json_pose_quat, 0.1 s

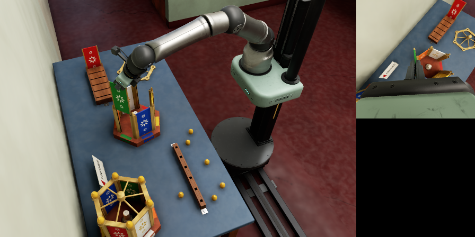R 745 112 345, 38 -41 -83, -73 -68 0, 3. Camera 852 1023 1202, -23 -60 -76, -93 36 0
{"arm": {"position": [0.745, 0.112, 0.345], "rotation": [0.118, 0.876, -0.381, 0.270], "gripper": 0.003}}

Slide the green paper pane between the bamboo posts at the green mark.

{"arm": {"position": [0.745, 0.111, 0.340], "rotation": [0.118, 0.877, -0.380, 0.270], "gripper": 0.000}}
